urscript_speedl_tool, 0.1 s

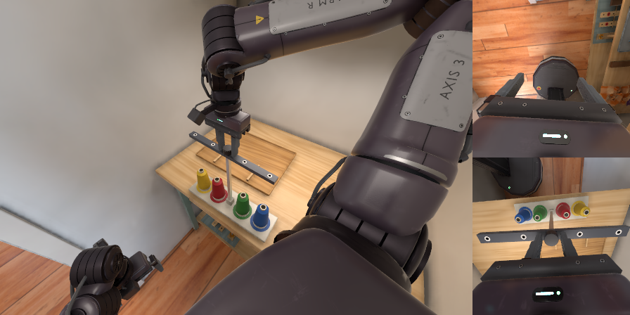R -23 330 363, 0 100 0, -81 0 59, 37. L -275 603 87, 0 100 0, 73 0 68, 110. Base. Head -43 45. Camera 1465, 0 71 70, 100 0 0

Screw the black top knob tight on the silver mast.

speedl(in_tool([0.005, 0.000, -0.001, 0.01, 0.00, -1.77]), a=5) # right
rq_move(169) # right
speedl(in_tool([-0.002, -0.004, -0.001, 0.00, 0.00, 0.00]), a=5) # left
rq_move(0) # left
set_base([0.000, 0.000, 0.00])
set_head([0.00, 0.00])
